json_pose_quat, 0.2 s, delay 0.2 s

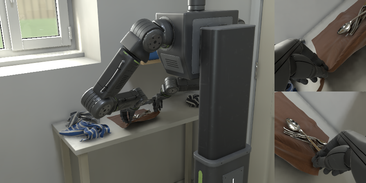R 444 -88 858, 11 0 -99, 99 0 11, 0, tips 13 40 104, 19 44 106, 3 40 106, -11 38 102, -23 40 92. L 418 96 849, 14 -5 -99, -99 -1 -14, 0, tips 12 -37 105, 18 -45 106, 2 -41 107, -10 -38 102, -23 -40 92. Base. Camera -798 792 1420, 82 -50 -29, -53 -85 -3
{"right": {"position": [0.444, -0.088, 0.858], "rotation": [0.039, 0.705, 0.707, 0.039], "gripper": 0.000, "thumb": [0.013, 0.040, 0.104], "index": [0.019, 0.044, 0.106], "middle": [0.003, 0.040, 0.106], "ring": [-0.011, 0.038, 0.102], "little": [-0.023, 0.040, 0.092]}, "left": {"position": [0.418, 0.096, 0.849], "rotation": [0.032, -0.706, 0.704, -0.067], "gripper": 0.000, "thumb": [0.012, -0.037, 0.105], "index": [0.018, -0.045, 0.106], "middle": [0.002, -0.041, 0.107], "ring": [-0.010, -0.038, 0.102], "little": [-0.023, -0.040, 0.092]}, "base": [0.000, 0.000, 0.000]}

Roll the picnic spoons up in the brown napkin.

{"right": {"position": [0.427, -0.099, 0.850], "rotation": [0.044, 0.704, 0.707, 0.048], "thumb": [0.018, 0.077, 0.081], "index": [0.015, 0.020, 0.093], "middle": [0.005, 0.028, 0.099]}, "left": {"position": [0.412, 0.097, 0.842], "thumb": [0.018, -0.077, 0.082], "index": [0.016, -0.021, 0.094], "middle": [0.004, -0.028, 0.099], "ring": [-0.010, -0.039, 0.102]}}
